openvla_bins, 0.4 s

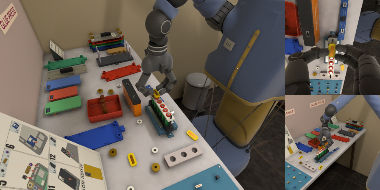R 54 -9 650, 3 75 66, 93 -26 25, 15, tips 0 -20 159, 15 17 161, -15 17 160. Camera 530, -2 -75 -66

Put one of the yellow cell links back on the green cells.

129 130 129 128 128 128 0 128 128 128 128 128 128 128 129 129
